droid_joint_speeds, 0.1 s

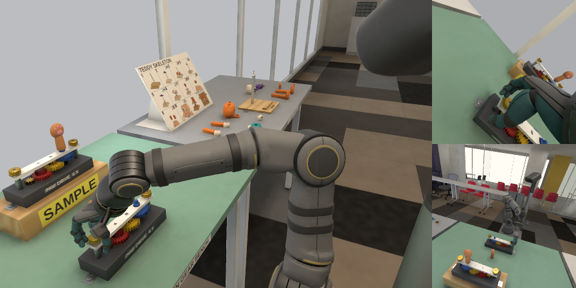R joints 94 20 124 110 -42 53 44, 455 101 91, 0 0 -100, 100 -1 0, 46, tips 12 11 104, 20 68 105, 7 73 106. Torso joints 315. Base. Camera 39 429 548, 37 -82 -44, -91 -41 0

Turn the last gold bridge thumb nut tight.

[0.06, 0.11, 0.00, 0.04, -0.06, 0.01, -0.05, 0.42, 0.000, 0.000, 0.000, 0.000, 0.000, 0.000, -0.008, -0.021, -0.011, 0.000, 0.000, 0.000, 0.00]
